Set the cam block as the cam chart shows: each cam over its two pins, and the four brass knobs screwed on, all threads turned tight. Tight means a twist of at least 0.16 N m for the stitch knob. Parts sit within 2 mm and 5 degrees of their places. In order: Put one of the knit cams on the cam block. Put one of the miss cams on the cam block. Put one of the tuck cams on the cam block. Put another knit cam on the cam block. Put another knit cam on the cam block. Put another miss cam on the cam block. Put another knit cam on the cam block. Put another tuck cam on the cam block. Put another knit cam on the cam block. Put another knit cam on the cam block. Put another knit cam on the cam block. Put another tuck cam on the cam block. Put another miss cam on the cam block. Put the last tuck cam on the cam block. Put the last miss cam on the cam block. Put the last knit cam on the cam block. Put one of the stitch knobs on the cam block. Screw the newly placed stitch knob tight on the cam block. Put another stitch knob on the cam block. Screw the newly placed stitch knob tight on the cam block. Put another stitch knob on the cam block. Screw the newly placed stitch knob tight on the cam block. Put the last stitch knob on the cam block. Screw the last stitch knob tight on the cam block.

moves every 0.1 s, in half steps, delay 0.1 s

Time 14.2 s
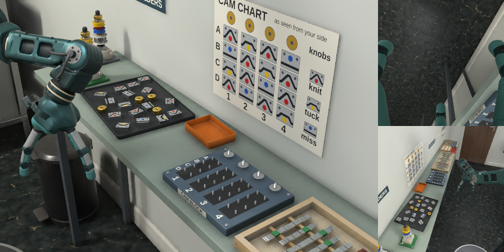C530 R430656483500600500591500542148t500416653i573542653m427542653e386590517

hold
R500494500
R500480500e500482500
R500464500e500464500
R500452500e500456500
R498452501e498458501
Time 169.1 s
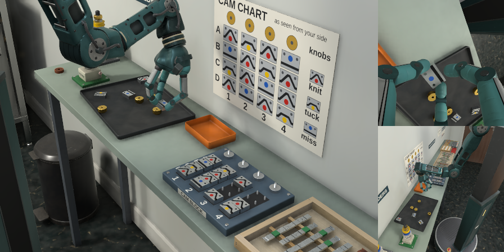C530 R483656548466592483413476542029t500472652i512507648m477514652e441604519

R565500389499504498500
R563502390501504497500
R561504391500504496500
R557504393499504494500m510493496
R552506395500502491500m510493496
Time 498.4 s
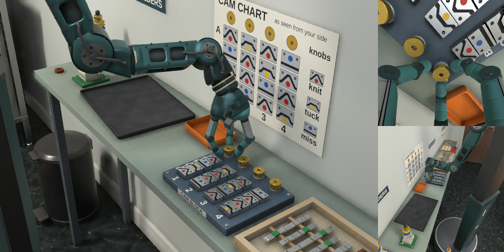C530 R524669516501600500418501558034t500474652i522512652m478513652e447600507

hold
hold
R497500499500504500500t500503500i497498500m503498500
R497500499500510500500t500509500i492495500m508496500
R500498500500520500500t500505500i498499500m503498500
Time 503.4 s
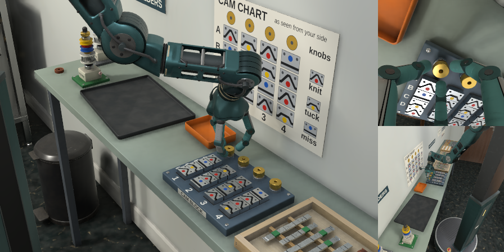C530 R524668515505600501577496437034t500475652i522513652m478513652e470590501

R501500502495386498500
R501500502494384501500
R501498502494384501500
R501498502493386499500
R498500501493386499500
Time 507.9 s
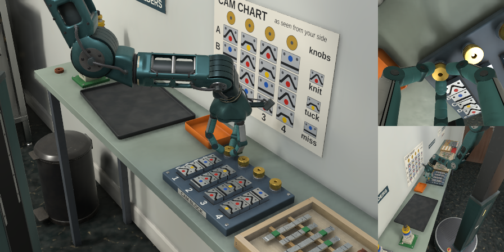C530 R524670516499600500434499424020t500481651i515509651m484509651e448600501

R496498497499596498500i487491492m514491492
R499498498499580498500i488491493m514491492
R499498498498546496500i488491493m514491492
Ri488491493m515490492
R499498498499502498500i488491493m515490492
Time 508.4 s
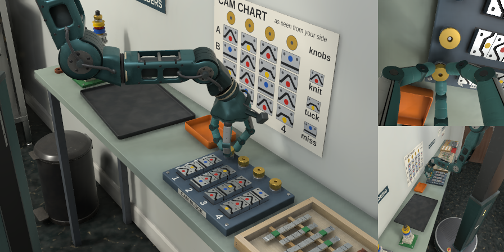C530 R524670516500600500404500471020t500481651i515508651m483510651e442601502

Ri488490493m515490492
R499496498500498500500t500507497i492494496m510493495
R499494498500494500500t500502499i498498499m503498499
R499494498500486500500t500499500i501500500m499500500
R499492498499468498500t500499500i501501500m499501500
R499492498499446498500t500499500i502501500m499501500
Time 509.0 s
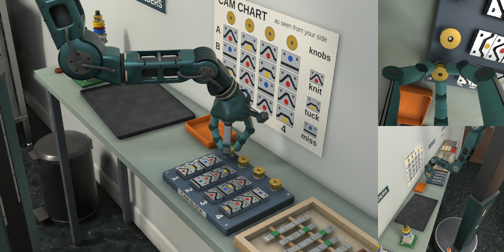C530 R524669516500600500409499460024t500479651i516509651m482511652e443601502

R499494498502422499500t500499499m499501499
R500496500502406499500t500499499
R500498500501396497500
R502500499498388496500
R502500499497384495500t500499501i503502500m498501501
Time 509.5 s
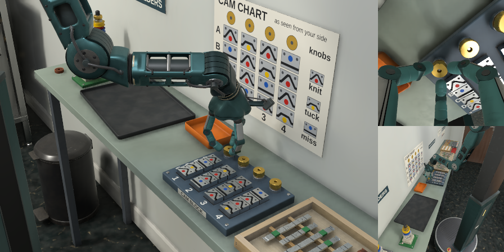C530 R523668515502600500471500404027t500477650i517510651m481511651e452598499

R503500501498384496500
R500500500496384497500t500498502i504502501m498501501
R500498500496386497500m498501500
R500500500495384498500t500498501i502501501
R501500502495384498500
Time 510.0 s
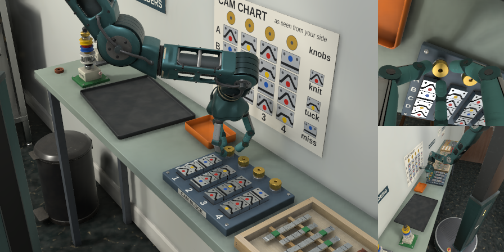C530 R524668515505600500570496429033t500475652i521512652m478513652e470590501

R501498502496384500500
R501498502494386501500
R501498502493386499500
R500500500493384499500
R498500501493384499500
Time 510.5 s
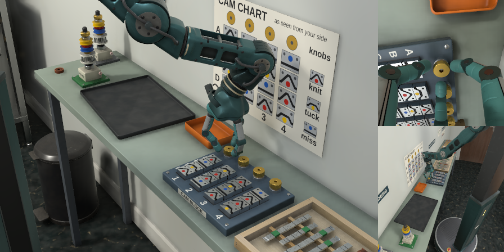C530 R524668515505600501596494527034t500474653i522513652m478513652e478583509

R498500501493386499500
R500500500494386501500
R500500500494384501500
R500500500494384501500
R498500501494386501500
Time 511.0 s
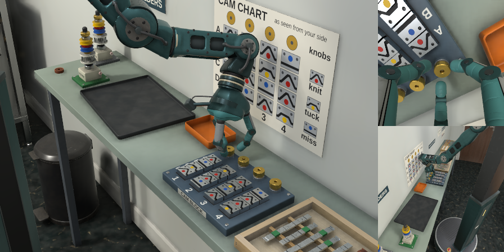C530 R524668516504600501523498597034t500474653i522513652m478513652e465591513

R498500501496386500500
R497504499496386502500
R499506498497384504500
R499506498496390502500
R499504498497428499500
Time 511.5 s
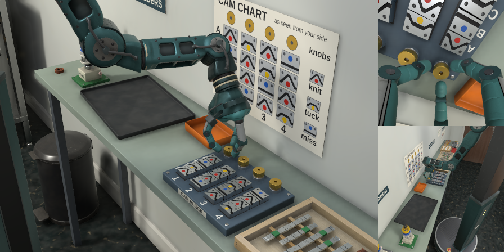C530 R524669516501600501434500575034t500474653i522513652m478513652e448599508

R500502500500472500500
hold
R500502500500500500500
hold
Rt500502500i498499500m501499500
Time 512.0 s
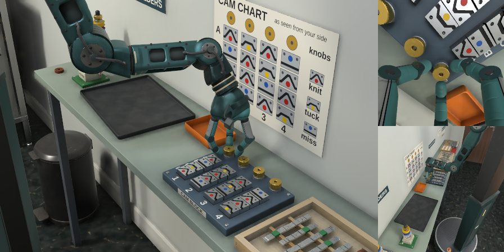C530 R524669516501600500419501558034t500474653i522513652m478513652e447600507

R499500498500504500500t500508500i494496500m506497500
R499500498500510500500t500511500i491495500m510494500
R500498500500518500500t500503499i496498499m504498499
R499500498500530500500t500505496i492495495m509495495
R499500498502552499500t500507495i490494493m513493492
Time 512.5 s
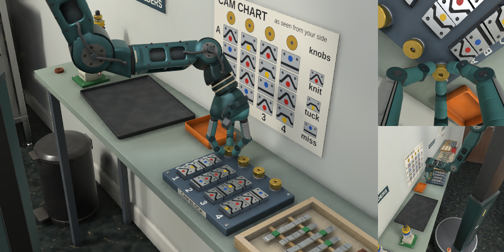C530 R523669515501600500427501569022t500481652i515509652m481511652e448600508

R499500498501576497500i491495495m512493493
R502498499503598496500t500508496i491495495m513492493
R501498497504614498500t500510496i489494494m515491492
R501498497504620498500t500511495i487492493m517490491
R503498496504620498500
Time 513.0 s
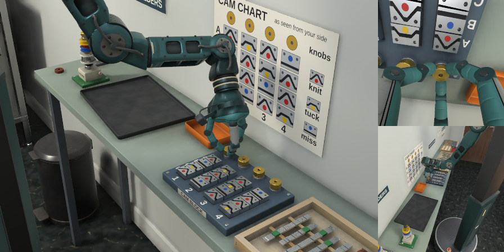C530 R523670516504600501498499600020t500483651i515508651m482510652e462593513

R503498496506620499500i487492492
R502498495507622501500
R502498495507622501500m516490491
R504498494507622501500
R501498493507622501500
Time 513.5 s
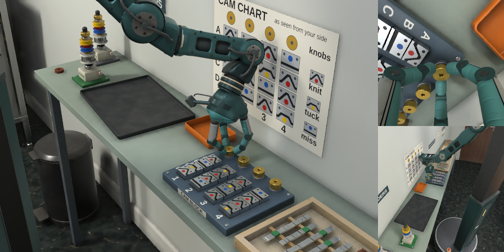C530 R523670516506600501593495537020t500483651i515509651m483510651e478583511

R501498493507622501500
R501498493507620501500
R500498491507620501500
R500498491507622501500
R498500492507624501500i485491492m514491492
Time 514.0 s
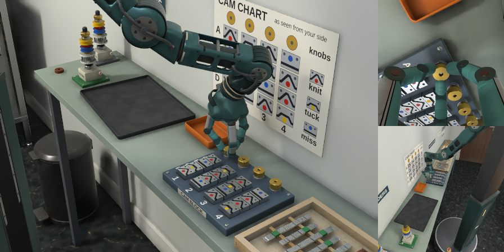C530 R524669516505600500582496443021t500482651i516509651m484509651e472588502

R499500494507622501500i484490491m512492492
R501500497505622502500t500513494i484490491m509494494
R502500499504622500500t500513494i484489491m508495496
R504500498503624501500i483488490m506496497
R504500498503622501500i485489491m507495497
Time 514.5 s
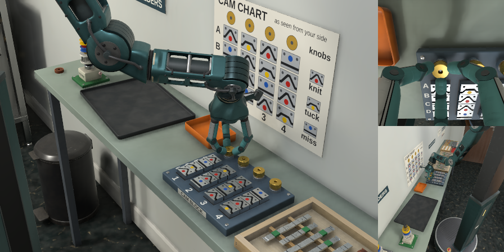C530 R523669515501600500474500403020t500479652i516509651m487507649e454598499

R505500497500618500500i486489491m506495497
R501502497500608500500t500516492i488489492m508493495
R501500497499598498500t500515493i489489493m509493495
R501500502501584497500i493491495m511491494
R501500502499550498500t500516492i493491495m512490493
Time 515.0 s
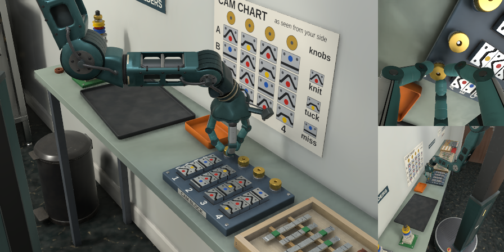C530 R524669515499600500407499463020t500480652i512507649m483510651e443601502

Ri493491495m513489492
R501500502499504498500i493490495m513489492
Ri493490495m513488492
Ri493490495m513488492
R501500502500500500500t500510495i495493497m509492495
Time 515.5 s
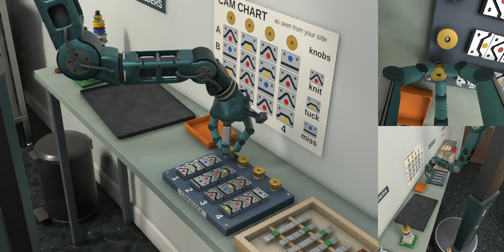C530 R524669515500600500404500470020t500480651i513507650m483510651e442602502

R501500502500496500500t500503499i499498499m503497499
R500500500500488500500t500499500i501500500m499500500
R500500500500470500500t500499500m499501500
R500498500500450500500t500499500i501501500m498501500
R500496500500426500500t500499500i502501500m498501500
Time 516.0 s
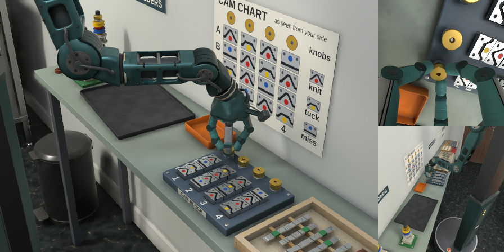C530 R524669515500600500413500450024t500477652i514508650m481511651e443601501

R500496500500406500500
R500498500501394497500t500499499
R500500500500390496500
R502500499498388496500t500500499
R502500499498386496500
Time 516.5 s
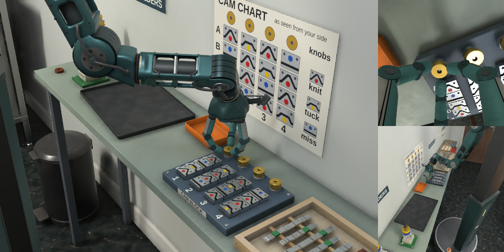C530 R523669515503600500490500401028t500476651i516509650m480512652e455597499

R502500499498386496500
R500500500496388497500t500501500i499499499
R500500500495388498500
R498502501495388498500
R498504501494388501500
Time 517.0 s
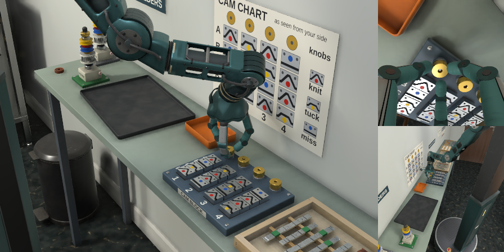C530 R524669515506600501586495449028t500477651i517510650m480512652e473588502

R497506504494392501500i498499499
R496506502496428502500i497498499
R496504500498472501500i496498499
Ri495497498
hold
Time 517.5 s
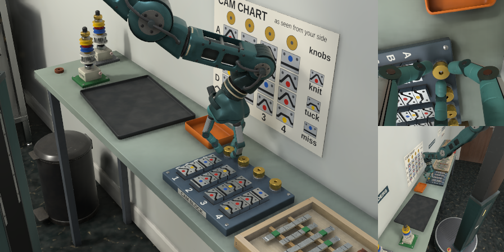C530 R524670515505600501599495490029t500477651i519511651m480512652e479582506

R497500499t500499501i501501501m500500501
R496502502500504500500t500505501i503501501m505497501
R498502505500508500500i502501501m504498501
R500500504500518500500t500503498i494496498m506497497
R501498502502532499500t500512494i480488491m517490490
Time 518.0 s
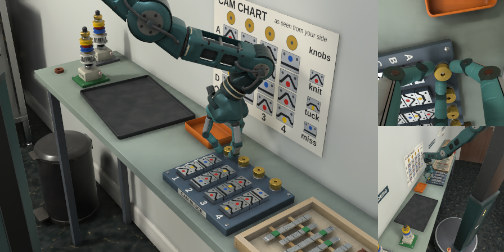C530 R523670516504600501599496484025t500481652i520511652m482510653e479582506

R500500500504554498500t500518490i473484484m525485483
R500500500504576500500t500514494i478487488m522488487
R500500500504590500500t500515492i476486485m524486484
R499500498504598500500t500518490i474485483m526485482
R497500499505600502500t500520489i473485482m527484481
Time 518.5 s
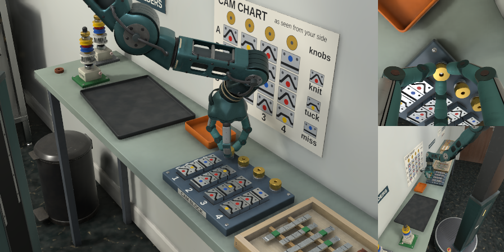C530 R523670516505600500559498420020t500483650i517510651m485509651e470589501

R499500498504602503500
R502500499504600503500i471483480m524486483
R500500500504600503500
R500500500503600501500
R504500498501600502500m522487485
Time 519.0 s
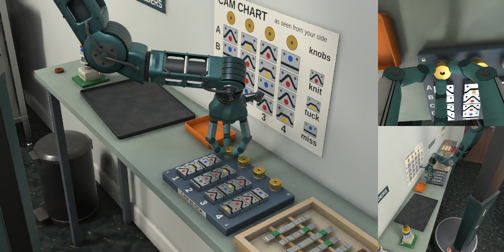C530 R523670516502600500473500404019t500482651i517510652m486508650e455598499

R502500499501600502500
R504500498500600500500i470482479m521488486
R505500496500590500500
R501500497501576502500
R504500498500548500500i472482479
